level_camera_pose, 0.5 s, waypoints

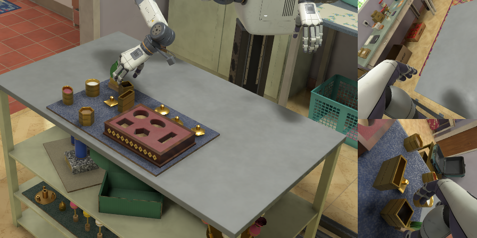R -125 999 1789, -27 90 34, -77 1 -64, 60, tips 15 9 124, 24 84 125, 6 84 125, -10 40 66, -21 39 60. L 494 797 1767, 0 100 0, -17 0 99, 96, tips 15 12 123, 21 -106 124, 4 -106 125, -13 -107 122, -28 -104 102. Base. Camera 1087, 4 55 84, 100 -7 0
R469750697473590534423501436060t500500500i500500500m500500500r500500500l500500500 L624699692500600500483500599096t500500500i500500500m500500500r500500500l500500500 B500500500

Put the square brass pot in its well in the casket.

R468751697478590538414500449060l501500499
